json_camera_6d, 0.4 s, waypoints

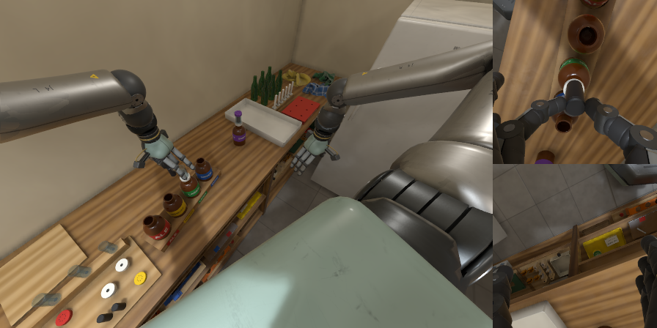R 267 -11 717, 1 61 79, -85 42 -31, 126, tips 0 -75 145, 23 74 147, 0 74 147, -23 74 147. L -284 9 622, 0 61 79, -95 -24 19, 17, tips 0 19 145, 23 -77 145, 0 -16 146, -23 -86 142. Base. Camera 1659, 0 -61 -79
{"right": {"position": [0.267, -0.011, 0.717], "rotation": [0.521, 0.675, -0.522, -0.853, 0.419, -0.310], "gripper": 0.126, "thumb": [0.000, -0.075, 0.145], "index": [0.023, 0.074, 0.147], "middle": [0.000, 0.074, 0.147], "ring": [-0.023, 0.074, 0.147]}, "left": {"position": [-0.284, 0.009, 0.622], "rotation": [-0.308, 0.751, -0.585, -0.951, -0.243, 0.189], "gripper": 0.017, "thumb": [0.000, 0.019, 0.145], "index": [0.023, -0.077, 0.145], "middle": [0.000, -0.016, 0.146], "ring": [-0.023, -0.086, 0.142]}, "base": [0.000, 0.000, 0.000]}

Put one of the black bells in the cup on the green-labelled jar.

{"right": {"position": [0.266, -0.011, 0.717], "rotation": [0.521, 0.675, -0.523, -0.853, 0.420, -0.309], "gripper": 0.126, "thumb": [0.000, -0.075, 0.145], "index": [0.023, 0.074, 0.147], "middle": [0.000, 0.074, 0.147], "ring": [-0.023, 0.074, 0.147]}, "left": {"position": [-0.279, -0.003, 0.628], "rotation": [-0.308, 0.754, -0.580, -0.951, -0.244, 0.188], "gripper": 0.002, "thumb": [0.000, 0.010, 0.142], "index": [0.023, -0.077, 0.145], "middle": [0.000, -0.004, 0.141], "ring": [-0.023, -0.087, 0.141]}, "base": [0.000, 0.000, 0.000]}
